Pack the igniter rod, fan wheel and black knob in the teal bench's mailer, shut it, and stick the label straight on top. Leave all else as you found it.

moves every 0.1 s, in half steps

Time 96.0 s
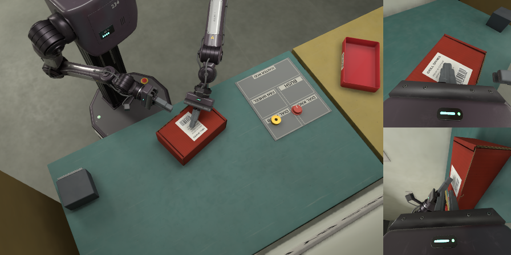C566 R477793403587519454477597496009e347799463 L497802389471560426407500536000e524726508

R472478486476484518500e469500449 L493520507
R475478483476484520500 L498514500500502500500
R477482481476484520540 L498516502
R481484482474484517540
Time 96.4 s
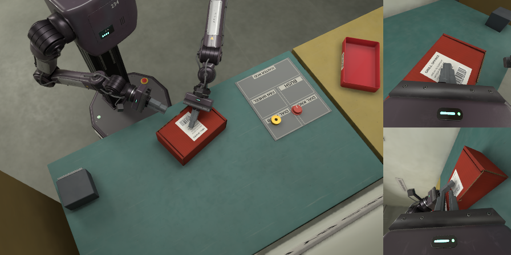C566 R472789400589523460466591478009e341799451 L496803388470559425407501537000e524728508

R483486480474484517540 L497510506
R486486479476484518540 L496496509
R486488479476484518540 L481490523
R485488481476484518535 L459490543e504486529
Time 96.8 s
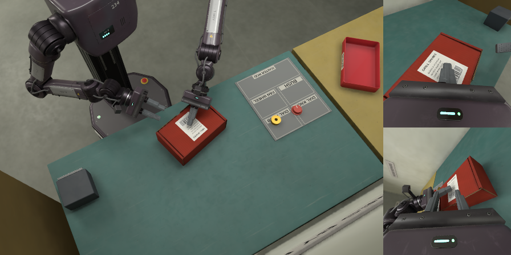C566 R468786395590529467458578454047e336797437 L493802392470560426407500537000e525727510

R485486483476482518500e493484433 L456502546
R483488482476482520500 L475514526
R486490479474484519500 L492520509
R486488477474484517500 L500514502
